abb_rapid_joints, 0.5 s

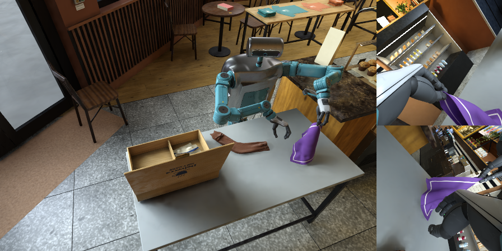R joints 98 32 -94 126 30 -67 50, 510 -15 112, 43 -5 -90, 59 77 23, 35, tips 15 22 124, 21 72 125, 4 72 125. L joints 117 42 -85 107 62 -61 52, 619 103 284, 32 -13 -94, -87 36 -34, 0, tips 13 -40 125, 23 -48 125, 3 -50 125. Torso joints 198. Base. Camera 1232 -857 1162, -68 22 -70, 32 95 -2
T_ROB_R: MoveAbsJ [97.6,31.6,-93.9,126.4,29.5,-67.4,50.2], vmax, fine, tool0;
T_ROB_R: g_MoveTo 35.3;
T_ROB_R: Set_thumb [15.2,21.7,123.8];
T_ROB_R: Set_index [20.9,71.7,125.0];
T_ROB_R: Set_middle [3.7,72.2,125.0];
T_ROB_L: MoveAbsJ [117.0,41.5,-85.1,106.7,61.6,-60.7,52.4], vmax, fine, tool0;
T_ROB_L: g_MoveTo 0.0;
T_ROB_L: Set_thumb [13.2,-39.6,125.2];
T_ROB_L: Set_index [23.3,-47.5,124.8];
T_ROB_L: Set_middle [3.2,-49.7,125.2];
Set_torso [197.6];
Set_base [0.0,0.0,0.0];

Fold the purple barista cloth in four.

T_ROB_R: MoveAbsJ [103.0,11.0,-98.7,123.0,28.5,-82.8,46.2], vmax, fine, tool0;
T_ROB_R: g_MoveTo 36.1;
T_ROB_R: Set_thumb [15.4,21.1,123.8];
T_ROB_R: Set_index [20.9,72.0,125.0];
T_ROB_R: Set_middle [3.7,72.5,125.1];
T_ROB_L: MoveAbsJ [117.2,41.6,-84.9,106.7,61.8,-60.8,52.3], vmax, fine, tool0;
T_ROB_L: Set_thumb [17.2,-63.6,115.7];
T_ROB_L: Set_index [19.1,-33.8,117.8];
T_ROB_L: Set_middle [4.2,-43.5,122.2];
Set_torso [196.4];
Set_base [0.1,-0.2,0.0];
